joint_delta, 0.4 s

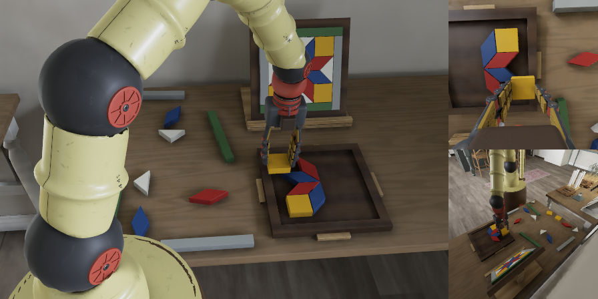R joints 42 22 34 87 0 38 138, 460 -383 79, -1 1 -100, 0 100 1, 54. Torso joints 237. Base. Camera -317 -177 870, 72 -6 -70, -8 -100 0

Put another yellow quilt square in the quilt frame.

R511545483447499517490494 B500500500
